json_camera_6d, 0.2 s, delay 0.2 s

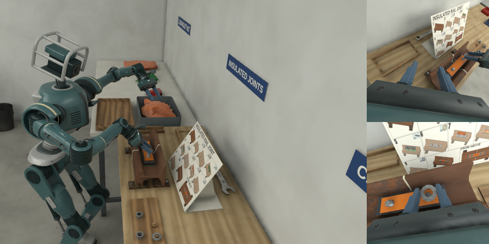R -180 142 1598, 63 61 48, 22 45 -86, 38. L -165 -146 1819, 53 84 -9, -60 30 -74, 50. Base. Camera 1018, 9 -89 -45
{"right": {"position": [-0.180, 0.142, 1.598], "rotation": [0.748, -0.647, -0.148, 0.222, 0.454, -0.863], "gripper": 0.038}, "left": {"position": [-0.165, -0.146, 1.819], "rotation": [0.596, -0.443, -0.669, -0.603, 0.303, -0.738], "gripper": 0.050}, "base": [0.000, 0.000, 0.000]}

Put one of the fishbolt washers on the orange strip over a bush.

{"right": {"position": [-0.184, 0.150, 1.610], "rotation": [0.746, -0.652, -0.136, 0.238, 0.452, -0.859], "gripper": 0.027}, "left": {"position": [-0.165, -0.146, 1.819], "rotation": [0.596, -0.443, -0.670, -0.603, 0.303, -0.738], "gripper": 0.050}, "base": [0.000, 0.000, 0.000]}
